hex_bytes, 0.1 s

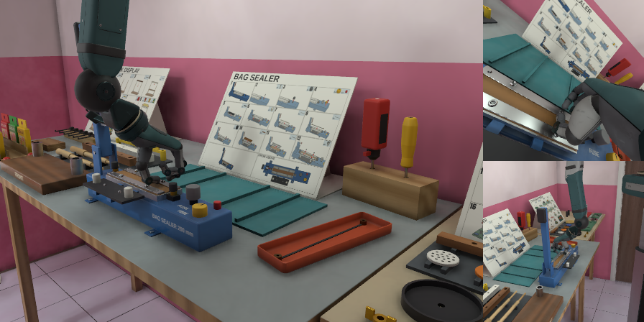R -161 270 815, 0 100 7, 82 -4 57, 4, tips 18 33 107, 18 61 108, 6 44 73. Base. Camera 1138, 0 26 96, 100 1 0

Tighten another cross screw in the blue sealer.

800800800800800800FFF8008008008008008008007FF80D800800800
